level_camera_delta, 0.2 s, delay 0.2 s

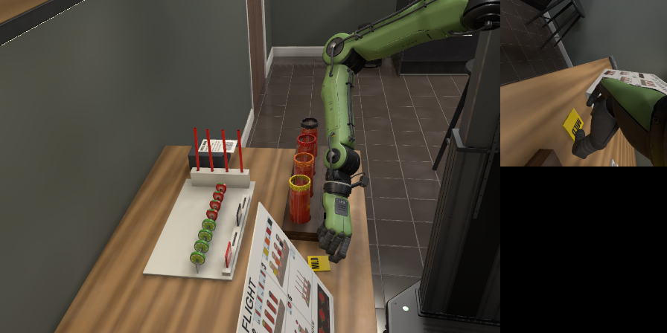R 133 768 789, -42 90 -11, 16 -5 -99, 33, tips 15 14 109, 15 79 109, 6 44 75, -10 40 66. Base. Camera 1644, -3 55 84, 100 6 0

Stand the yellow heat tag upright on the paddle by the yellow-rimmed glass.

R476510495504517507501t500500499i500500500m500500500r500500500
